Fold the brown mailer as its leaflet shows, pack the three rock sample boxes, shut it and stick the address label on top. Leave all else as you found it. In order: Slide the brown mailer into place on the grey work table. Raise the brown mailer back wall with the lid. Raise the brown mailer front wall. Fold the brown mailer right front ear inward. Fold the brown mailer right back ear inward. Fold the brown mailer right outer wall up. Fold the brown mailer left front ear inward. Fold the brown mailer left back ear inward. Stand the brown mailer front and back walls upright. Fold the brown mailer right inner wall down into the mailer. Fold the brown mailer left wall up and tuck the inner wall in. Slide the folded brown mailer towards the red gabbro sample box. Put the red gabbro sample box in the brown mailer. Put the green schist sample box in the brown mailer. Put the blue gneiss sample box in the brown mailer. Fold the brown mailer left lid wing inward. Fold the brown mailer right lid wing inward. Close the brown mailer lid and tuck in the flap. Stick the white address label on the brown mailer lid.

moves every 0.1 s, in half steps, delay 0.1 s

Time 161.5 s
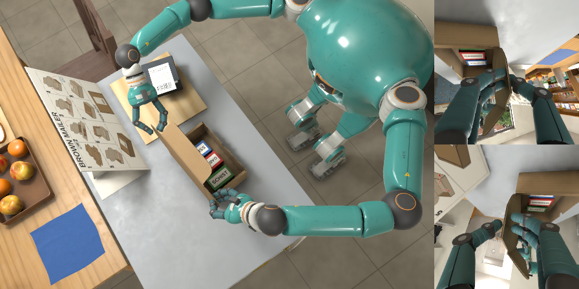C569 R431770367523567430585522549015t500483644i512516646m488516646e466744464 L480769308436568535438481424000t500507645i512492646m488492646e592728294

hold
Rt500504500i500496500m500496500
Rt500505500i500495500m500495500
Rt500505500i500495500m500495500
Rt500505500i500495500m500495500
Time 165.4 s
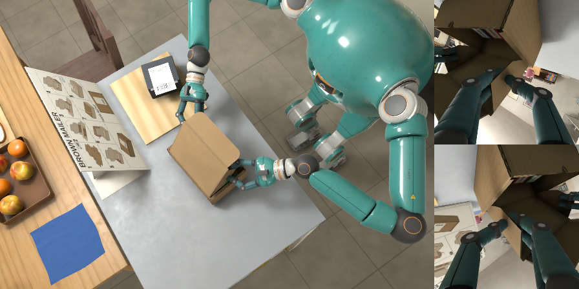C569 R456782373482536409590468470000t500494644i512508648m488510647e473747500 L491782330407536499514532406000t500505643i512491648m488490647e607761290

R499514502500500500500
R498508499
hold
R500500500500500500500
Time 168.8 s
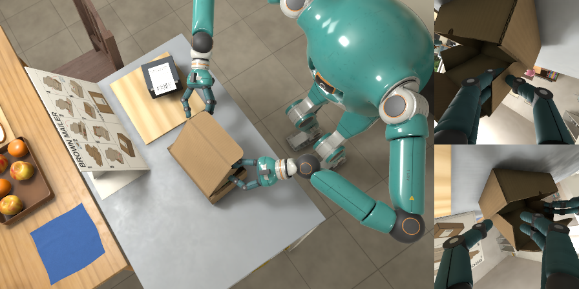C569 R462784387490543410590466474048t500467646i512532647m488532647e480740511 L491783331406534498513531406000t500506643i512491647m488490646e608766291

R479484515514486501500t500501500
R481482514516484504500
R486476509518478514500
R487470506520474525500
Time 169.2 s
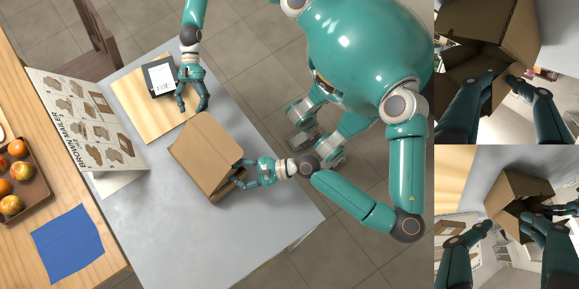C569 R458780391498552415593470479047t500467646i512531647m488531647e480738511 L491783331406534498513531406000t500506644i512492647m488490646e608766290

R490468503521474534500
R494468500521474539500
R497468497523474539500
R497468497523474539500
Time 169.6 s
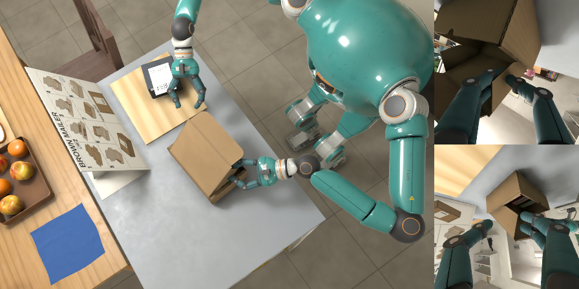C569 R456774392500565424600495495047t500467646i512531647m488531647e478736508 L491783331406534498513531406000t500506644i512492647m488490646e608766290

R497468497522474541500
R496468499520474540500
R499468497520474540500e493482475
R499468497521474539500e493478474
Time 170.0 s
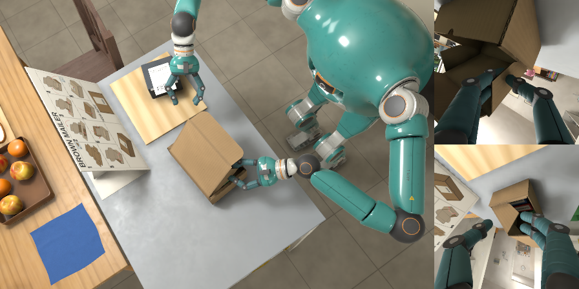C569 R455767391492575435595524517047t500467646i512531647m488531647e475734502 L491783331406534498513531406000t500506644i512492647m488490646e608766290

R500470496524474537500
R501472492523476535500
R508476480525478525500 L498508499i500518489m500517491
R515480467529482514500
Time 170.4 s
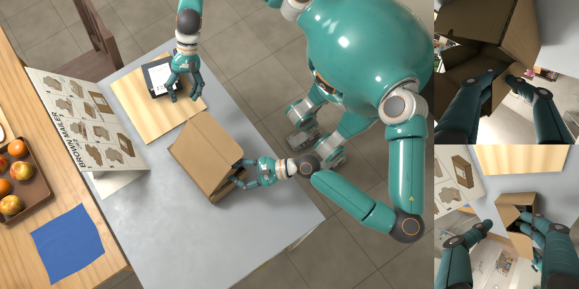C569 R455760391481582446580545540047t500467646i512531647m488531647e473729495 L491783331406534498513531406000t500506644i512492647m488490646e608766290

R522488451535488499500
R529494438539492488500
R535498428544494481500e504464351
R539500423544498477500
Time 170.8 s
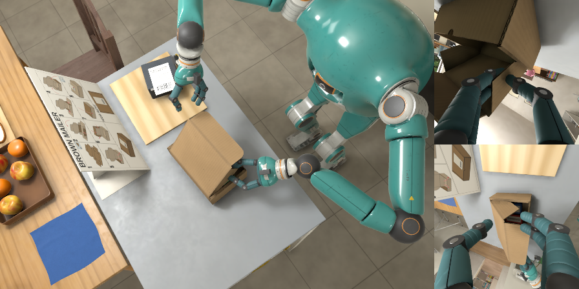C569 R460757381485593466574533559047t500467646i512531647m488531647e470726472 L491783331406534498513531406000t500506644i512492647m488490646e608766290

R541500424542500476500
R542506426537500478500
R543508431528500483500e556486376
R540510436520500488500e558488398
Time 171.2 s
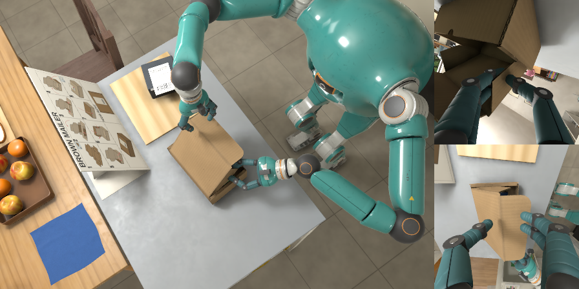C569 R469758365503600497576500565047t500467646i512531647m488531647e476720438 L491783331406534498513531406000t500506644i512492647m488490646e608766290

R539510445510500496500e549490425
R536514452503500499500e536496448
R522510472
R506504490
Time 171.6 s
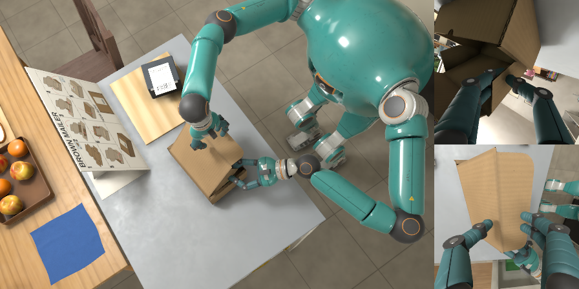C569 R478760353508599507575489565047t500467646i512531647m488531647e487718421 L491783331406534498513531406000t500506644i512492647m488490646e608766290

hold
hold
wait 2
R497500501
hold
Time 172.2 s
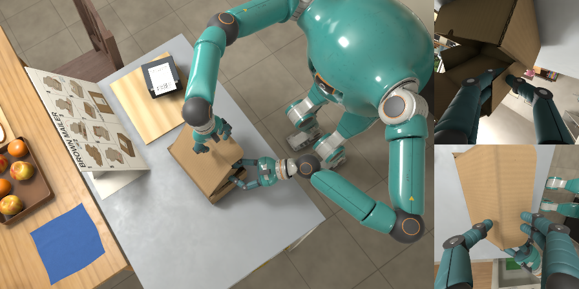C569 R479760352508599507575489565047t500467646i512531647m488531647e488719420 L491783331406534498513531406000t500506644i512492647m488490646e608766290

R497502501
hold
hold
hold
R500510500 L498510499500502500500
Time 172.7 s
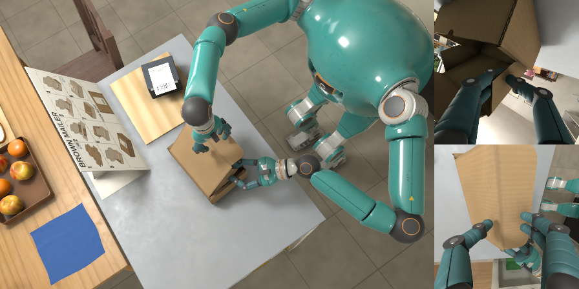C569 R479760352508599507575489565047t500467646i512531647m488531647e488719420 L491783331406534498513531406000t500506644i512492647m488490646e608766290

R500520500 Le505522504
R498526499499502502500 L497512501499502502500
R498524499 L497514501499500502500t500493498i500514493m500513494
R499516502 Lt500498499i500505498m500505498
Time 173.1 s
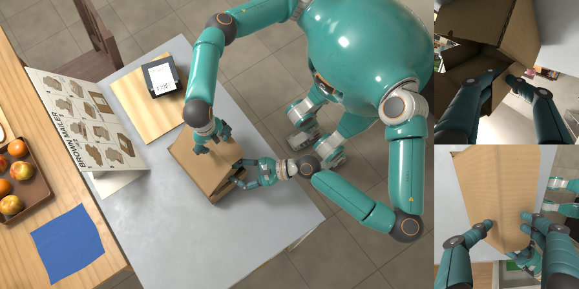C569 R479764352507600506576490565047t500467646i512531647m488531647e486720421 L491784331405533498512530405000t500506644i512492647m488490646e609770291

L498508499t500501500i500499500m500499500
Lt500503500i500498500m500498500
R498500499i500500499 Lt500504500i500497499m500497499
Lt500505500i500496499m500496499
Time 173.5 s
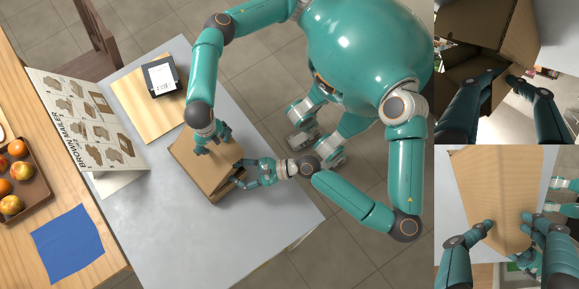C569 R479766352507600506576490564047t500467646i512532647m488531647e486721422 L491785331405532498512530405002t500508643i512489648m488488647e609771291

Lt500510501i500492499m500493500
Lt500511502m500496501
Lt500510502i500496500
Lt500503501
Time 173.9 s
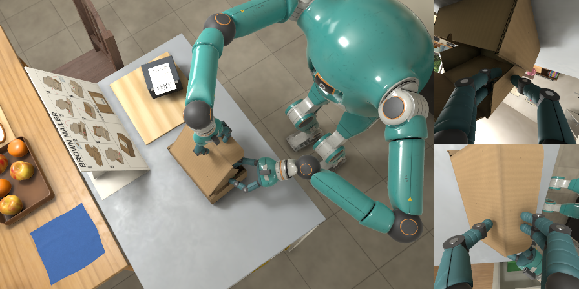C569 R479766352507600506576490564047t500467646i512532646m488531647e486721421 L491785331405533498512530405017t500517644i512483646m488483646e609771291

Rm500500499
Lt500498500
L504500501e506512502
L521502517e512528507
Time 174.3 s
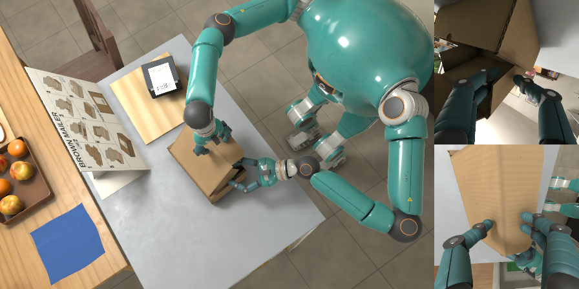C569 R479766352507600506576490564047t500467646i512532646m488531646e486721421 L491785331406533498512530405020t500520645i512482647m488482647e609771291

Ri500500501 L539502531e522540511
L547500527501502498500e531530508
Rm500500501 L546496514503506493500t500504500i500496500m500495500e539504500
L542492491506512485500t500513500i500487500m500487500e549462490
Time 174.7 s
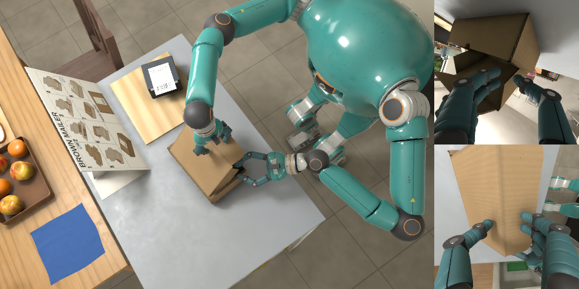C569 R479766352507600506576490564047t500467646i512531647m488531646e486721421 L500786336406534500511530405020t500519645i512482647m488482647e613777293

L537488472506516479500t500504500i500496500m500496500e552420482
L526484461502518473500t500508500i500491500m500491500e540380480
L515480452497520471500t500512500i500488500m500488500
L504476448489520468500
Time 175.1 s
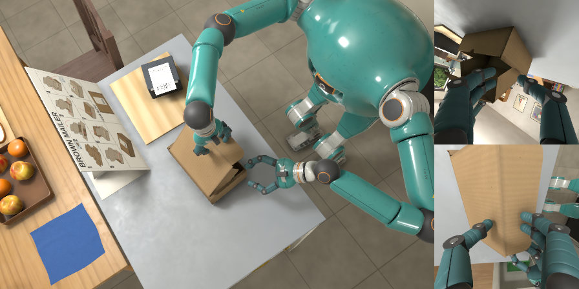C569 R479766352507600506576490564047t500467646i512531647m488531647e486721421 L507783330414550511505531405039t500529645i512472647m488473647e623762290

L494474450479522461500
L489474457470526458500
L484476464466530456500
L483482467466532461500
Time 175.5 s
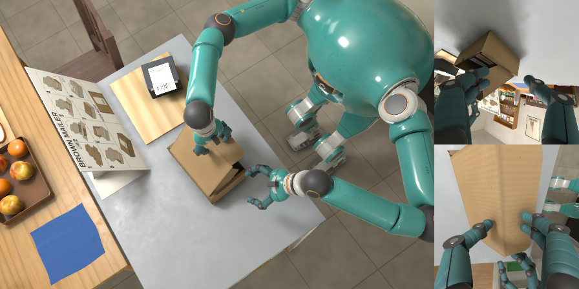C569 R479766352507600506576490564047t500467646i512532647m488531647e486721421 L506778319434574514495514401059t500539645i512463647m488463647e617748289

L483488472470534468500
Ri500500499 L484500474478538480500
L484514481489542496500
L484528487501548507500
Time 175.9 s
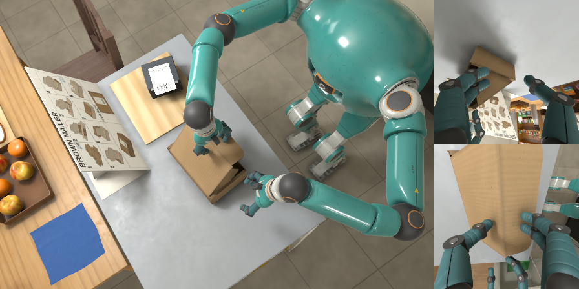C569 R479766352507600506576490564047t500467646i512531647m488531647e486721421 L503776314454588514468499405059t500539645i512463647m488463647e600747290

L481538493513552516500
L480542496517556522500
L483542495519556523500
L486532497514544519500
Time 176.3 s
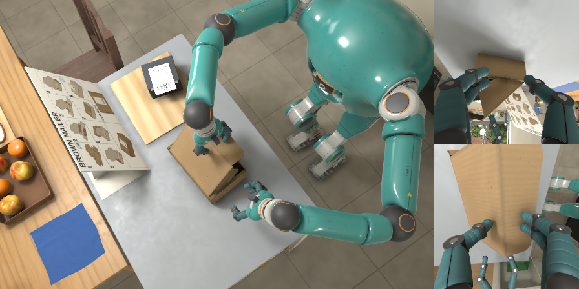C569 R479766352507600506576490564047t500467646i512532646m488531647e486721421 L499784313455579541434501425059t500539645i512462647m488463647e598755290

Rm500500499 L492516499507522509500
hold
hold
hold
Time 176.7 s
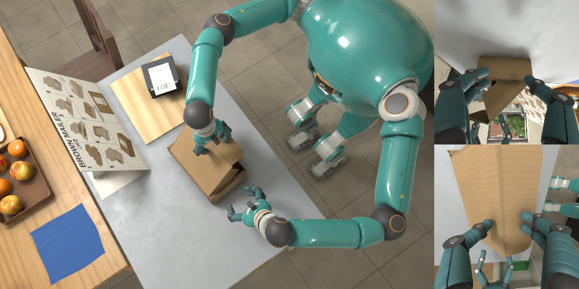C569 R479766352507600506576490564047t500467646i512531646m488531646e486721421 L498787313457574552423500436059t500539645i512462647m488463647e595761291

Ri500500501 Lt500509500i500491500m500491500
Rm500500501 Lt500517500i500483500m500482500
Lt500523500i500476500m500476500
Lt500526500i500474500m500476500
Lt500525497i500473496m500473496
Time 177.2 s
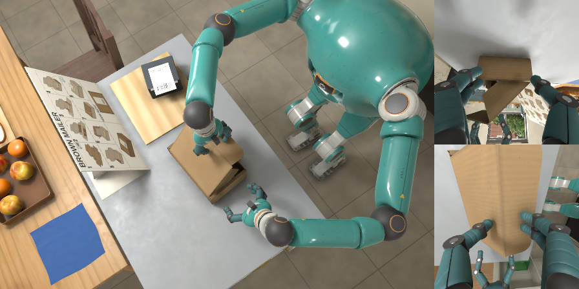C569 R479766352507600506576490564047t500467646i512531647m488532647e486721421 L498787313457574551423500436090t500554646i512447647m488447648e595761291

Lt500526491i500473490m500473490
Lt500526485i500473485m500472485
Lt500523483i500476484m500475484
Lt500514488i500484489
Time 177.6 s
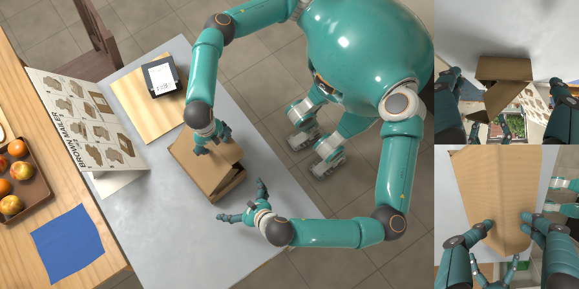C569 R479766352507600506576490564047t500467646i512531647m488531647e486721421 L498787313457574551423500436126t500587638i512414639m488414640e595761291

Ri500501500 Lt500508492m500492494
Lt500503497
L496510505507500505500
L488528514516500513500
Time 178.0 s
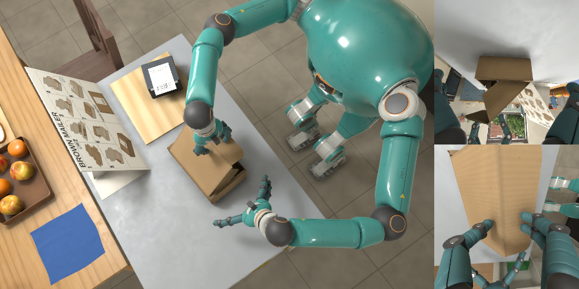C569 R479766352507600506576490564047t500467646i512531647m488531647e486721421 L498787313457574551423500436126t500601626i512399629m488398629e595761291

L482538523522500520500
L480538524524502520500
L479532526522502520500
Rm500500499 L476528529519500516500
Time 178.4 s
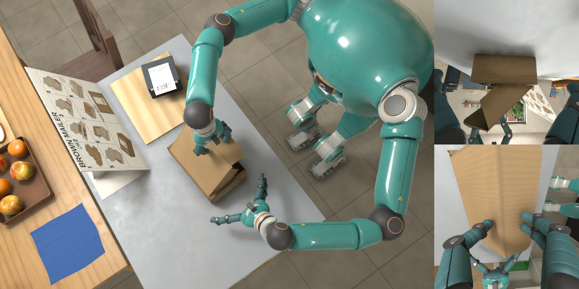C569 R479766352507600506576490564047t500467646i512532647m488531647e486721421 L494794317449560562423500436126t500602626i512399629m488398629e596770293

L475524531514500512500
L471520534512500509500
L478512528509500506500
Ri500499500m500500501 L490506513
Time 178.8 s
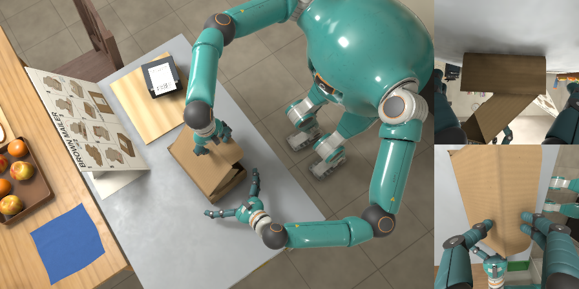C569 R479766352507600506576490564047t500467646i512532647m488531646e486721421 L488799324444547568423500437126t500602626i512399629m488398629e594779296

hold
hold
Lt500492508i500510506m500510506
Lt500488510i500513508m500513508
Lt500488510i500513508m500513508
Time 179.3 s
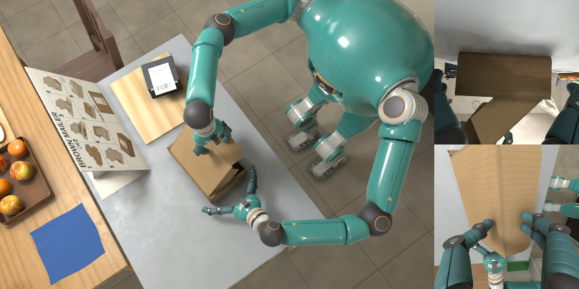C569 R479766352507600506576490564047t500467646i512532647m488531647e486721421 L487800326444545569423501437126t500600627i512401631m488400630e593781297

Lt500487510i500511508m500512508
Lt500497502i500501500m500501500
Lt500496502i500501500m500502501
Rm500500499 Lt500494502i500503501m500505502
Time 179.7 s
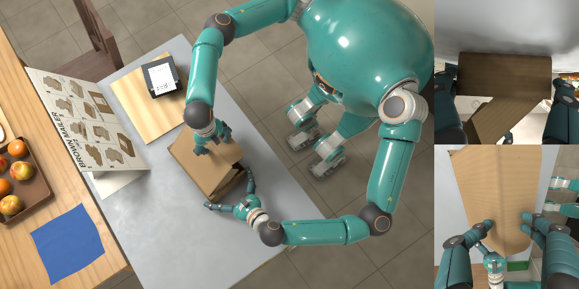C569 R479766352507600506576490564047t500467646i512531647m488531647e486721421 L487800326444545569423501437126t500586639i512414639m488412638e593781297

Lt500492504i500505503m500507504
Lt500492504i500506503m500508504
Rm500501500 Li500505503m500507504
Ri500501500 Lt500495503i500505503m500507504
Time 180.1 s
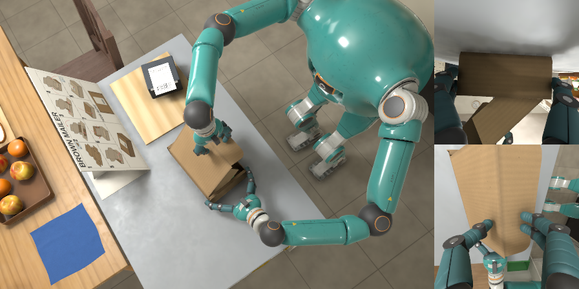C569 R479766352507600506576490564047t500467646i512531647m488531646e486721421 L487800326444545569423501437126t500581641i512416640m488414639e593780297

Li500505503
Lt500494503i500506503m500508504
Lt500493503i500507503
Lt500492503m500509504
hold
Li500506503
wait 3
R498516499493502508500t500497500i500504500m500503501
R496530499488502514500t500496500i500505500m500504501
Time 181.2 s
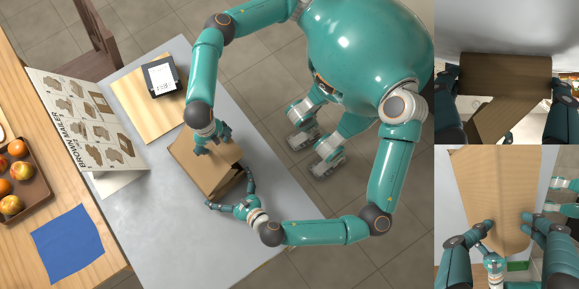C569 R479766352507600506576491564047t500467646i512532647m488532646e486721421 L487800326444545569422501437126t500581641i512417641m488415639e593780297

R493534497488502513500t500496500i500505500m500504500
R491534494492502510500i500502500
R488534491495502507500m500501500
R485530490
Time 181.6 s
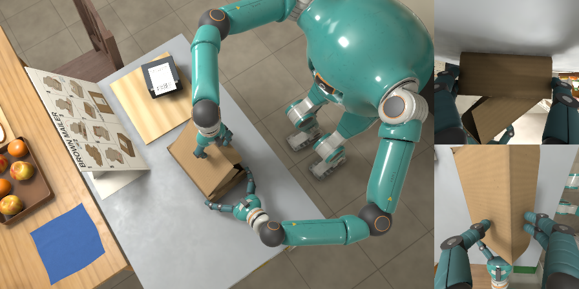C569 R477773351498600498577503563057t500463646i512538646m488538647e482722427 L487800326444545569422501437126t500581641i512417641m488415639e593780297

R484530487501500498500i500498500m500498500
R484530487i500496500
R487530490m500495500
R494528493499502504500i500494500m500494500 Lt500491505i500504502m500506504
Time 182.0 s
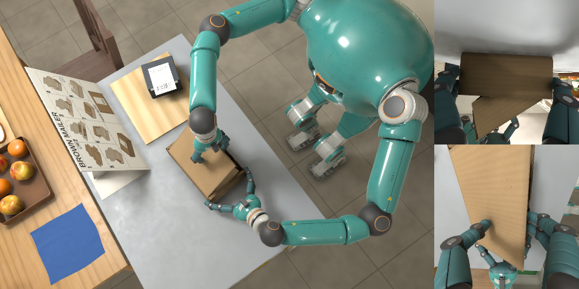C569 R475778349499600499577502563060t500463646i512540646m488540647e482726425 L487800326444545569423501437126t500582641i512418641m488416640e593780297

R498528499494502509500
R503530503488500513500t500503500i500497500m500497500
R504532506488500514500t500506499i500496499m500495499
R506530507488502514500 Lt500491504i500502501m500505502
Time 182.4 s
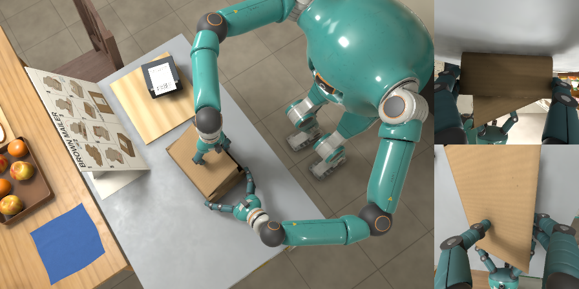C569 R475783349492599493577511563059t500464645i512540647m488540647e480727427 L487800326444545569423501436126t500582641i512418641m488416640e593780297

R505524504i500494500 L499502502
R501514503499500502500t500504500i500494500 Lt500492503
R500510500t500506500 Lt500491504
Lt500490504i500503501
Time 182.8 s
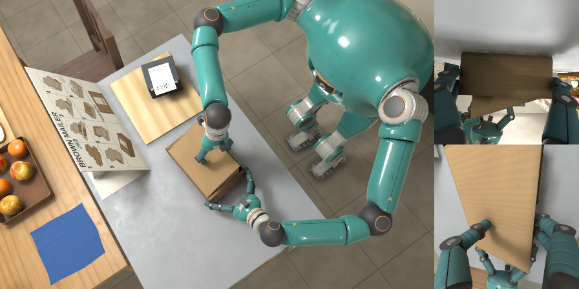C569 R476786350485598487576520562058t500464645i512540647m488540646e477727432 L487800326443545569423501436126t500582641i512417641m488416640e593780297

R500508500t500507500m500494500 Lm500506503
R503506503504500495500t500503500i500497500m500496500
R506506507t500495501i500502500m500501500
R508504507504498495500t500490501i500505500m500505500 Li500504502
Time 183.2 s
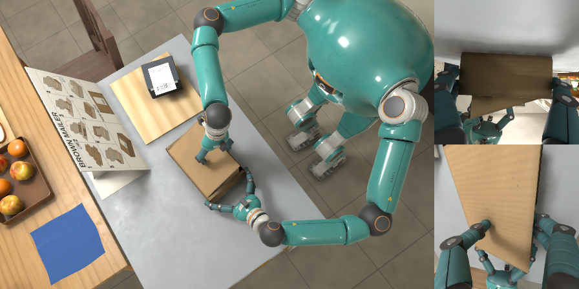C569 R476786350485598488576519562060t500463645i512540647m488540647e477727432 L487800326444545569423501436126t500582641i512417641m488415640e593780297

R507502509505498493500t500496501i500499500m500499500
R505500509507500494500t500490500i500505500m500505500
R506502507507500492500t500491500i500505500
R508502507508498490500
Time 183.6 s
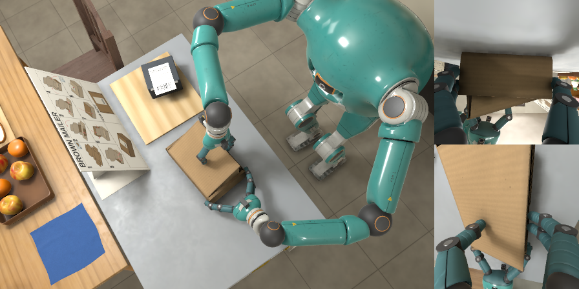C569 R478785352488599490576515563075t500453646i512545647m488545647e477727433 L487800326444545569423501436126t500582641i512417641m488415640e593780297

R508502507509498488500t500495500i500502500m500502500
R506506507513500484500
R506510507516500481500
R503514503518500481500t500502500
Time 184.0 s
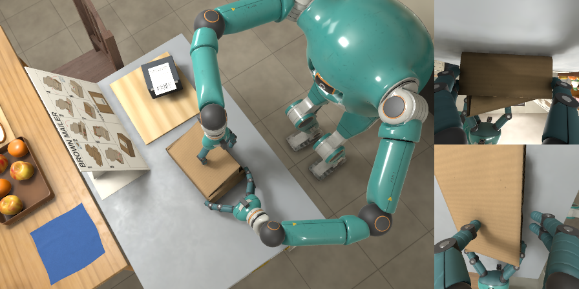C569 R479785353497600497576504564085t500446645i512548647m488548647e478728431 L487800326444545569423501436126t500582641i512417641m488415640e593780297

R501516503518500481500t500504500
R501516503516500483500t500505500
R503512503510498487500t500506501
Rt500508501
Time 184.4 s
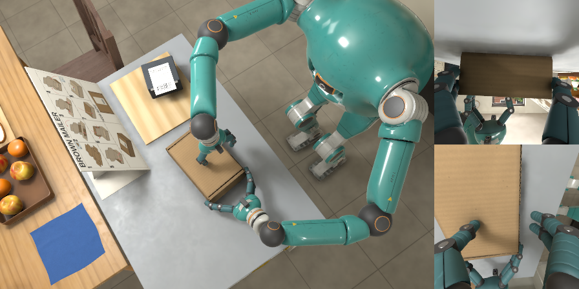C569 R480787354508599507576489564086t500445645i512548647m488548647e480731425 L487800326444545569423501436126t500581641i512417641m488415640e593780297

Rt500509501
Rt500510501 Lt500490505i500503502m500505503
Ri500498500m500498500 Lt500491504i500503501m500505502
R501492503t500513500i500490500m500490500 L497502501t500496502i500501501m500502501
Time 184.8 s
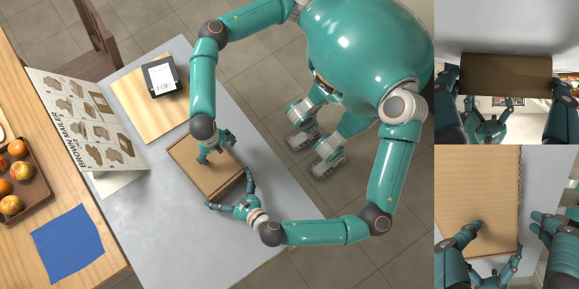C569 R480787354509599507575488565083t500448645i512548647m488548647e480731425 L487800326444545569423501436126t500581641i512417641m488415640e593780297

R501474503t500513500i500489500m500489500 L496504500500498500500t500501500i500500499m500500499
R499462504504504500500i500489500m500488500 Lt500502498i500499499m500499499
R494462509503510503500t500507500i500488500m500488500 L497502497t500504497i500498498m500498498
R486470518503518510500t500511500i500488500m500488500 L499500491t500504496i500496497m500497497
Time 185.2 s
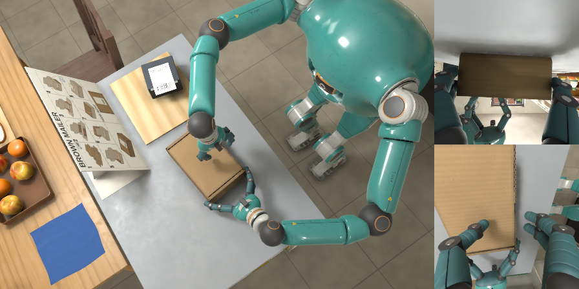C569 R480782355510599509577487563058t500461645i512537647m488536647e481729424 L487800326443546568423501436126t500583640i512415640m488413638e593781297

R477476525505526515500t500512500i500487500m500488500 L504498489498498499500t500509493i500491494m500492495
R471484534507534520500t500512500i500494500m500494500 L510496487t500509494i500493495m500491495
R466488542507540525500t500505500i500494500m500495500 L513494484498500499500i500495497m500496498
R463490545507544525500t500501500i500498500m500498500 L514492482
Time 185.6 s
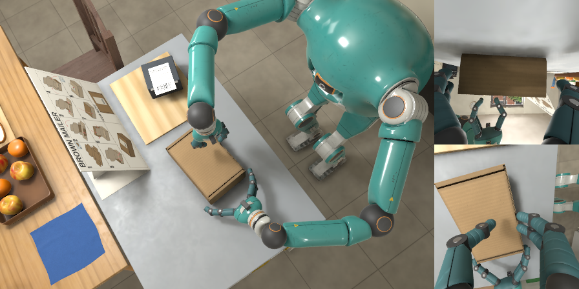C569 R474777361499599512590496544033t500474646i512525647m488525647e480724428 L488800323443546568424500435126t500592634i512408634m488404633e594780297

R461492545507546525500t500504499i500494499m500494499e496474526 L516492483496500499500m500502501
R463492543507544526500t500502499i500498499m500498499 L516494483t500501499
R463492543509544527500t500502500i500499500 L516494483499500497500
R463494543509544525500i500501500m500501500 L513494484496502499500
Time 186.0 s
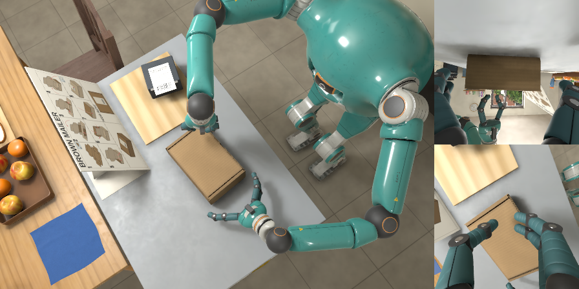C569 R465775371485597519598513512026t500477645i512521646m488521646e479719434 L491798319443548567424500435126t500594632i512406634m488406634e597778295

R462496541507542525500 L508488486491506501500t500498502i500503502m500503502
R465498538506540524500 L504484491486510503500t500490508i500511508m500511508
R469502535506536522500 L500482496480514507500t500489508i500512508m500512508
R472506532506532517500 L494478500472522510500t500488508i500513508m500512508
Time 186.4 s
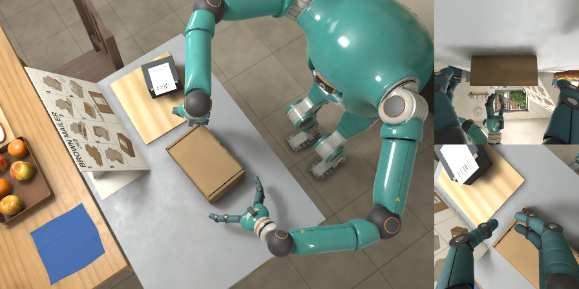C569 R457774381475592531593531482027t500477645i512522647m488521646e478717437 L493795317446553566421494440126t500589637i512412638m488412638e597775294

R474508526504530517500e504492501 L488474504465526512500t500488507i500513507m500513507
R474512526504528517500e508486497 L482470508462528515500t500490505i500511505m500512505
R477510525505526515500e506492496 L482468508461530517500t500491503i500510503m500511503
R477510525505526515500 L484470507459532516500t500493501i500511501m500510501
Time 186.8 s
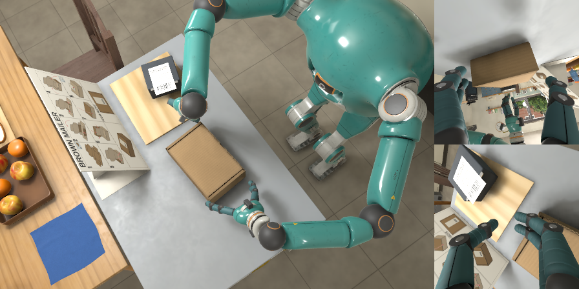C569 R452776387472587540582543464027t500477645i512522647m488521646e479715437 L490790317453564560412472461126t500576644i512426646m488427646e590769294

R477512525505526515500 L484470509460530514500i500513501m500513501
R476514527505526515500 L484470509460530514500t500496500i500512500m500512500
R476512527504526517500e500502494 L484468509461530517500t500491500i500512500m500512500
R477510525504528517500e506496491 L484470509461530517500t500490500i500511500m500512500
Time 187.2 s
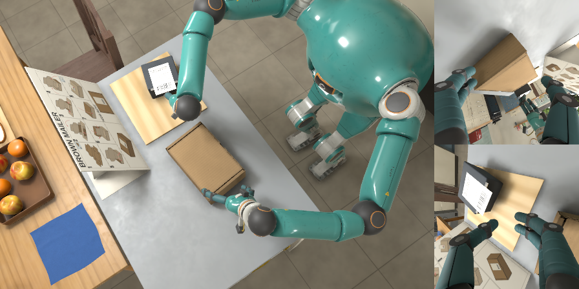C569 R446778393471583548568553450027t500477645i512522647m488521646e479716437 L487783319458576550411455494110t500569645i512441647m488441647e583762295

R478510523505528515500e504502489 L486470509462530515500t500490500i500512500m500512500
R475512525505526515500e501508492 L486470509460530514500t500491500i500512500m500512500
R474512526505526515500 L483470510459530516500t500491500i500512500m500512500
R476512527505526515500 L483470510461530517500t500491500i500512500m500512500
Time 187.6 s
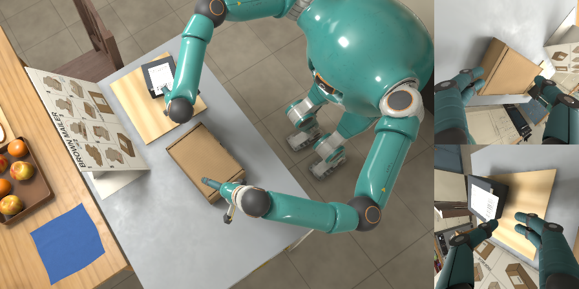C569 R441781399472577557550562440027t500477645i512522647m488521646e479717435 L483777320458584535420448529083t500556646i512456647m488456647e578755297

R477512525504526517500 L484470509462530515500t500491500i500512500m500512500
R475510525504526517500 L486470509462530515500t500490500i500512500m500512500
R477510525505526515500 L486472509462530515500t500490500i500512500m500512500
R484508517503518510500 L491482505474520511500t500490500i500512500m500512500
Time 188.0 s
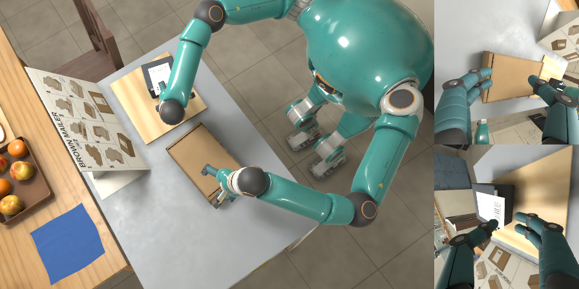C569 R436783405476572565529569434027t500477645i512522647m488521646e479720434 L480770322455587520436453561058t500545646i512470647m488470647e574749299

L497492501490508504500t500488500i500513500m500512500
L500500500t500488500i500511500m500511500
R500500500 Lt500488500i500506500m500505500
Lt500488500i500504500m500504500
